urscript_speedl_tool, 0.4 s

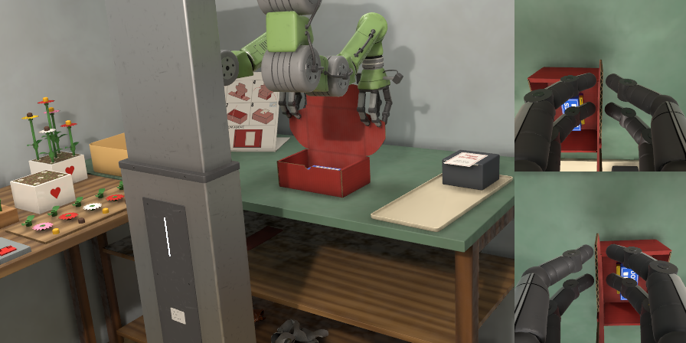R 297 436 1844, 1 100 0, -66 1 -75, 13, tips 19 -14 147, 18 14 147, -18 14 147, -18 -16 147. L 83 436 2031, 1 100 1, 65 -1 76, 9, tips 18 13 146, 18 -12 146, -18 -13 146, -18 13 146. Base. Camera 629, -3 29 96, 100 9 0

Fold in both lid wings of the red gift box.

speedl(in_tool([-0.004, 0.038, 0.004, 0.03, -0.01, 0.86]), a=5) # right
rq_move(246) # right
set_thumb([0.000, 0.003, -0.002]) # right
set_index([0.000, -0.004, 0.001]) # right
set_middle([0.000, -0.004, 0.001]) # right
set_ring([0.000, 0.011, 0.001]) # right
speedl(in_tool([-0.008, -0.038, 0.004, -0.02, -0.02, -0.88]), a=5) # left
rq_move(255) # left
set_thumb([0.000, -0.004, -0.001]) # left
set_index([0.000, 0.006, -0.002]) # left
set_middle([0.000, 0.006, -0.002]) # left
set_ring([0.000, -0.007, -0.003]) # left
set_base([0.000, 0.000, 0.000])
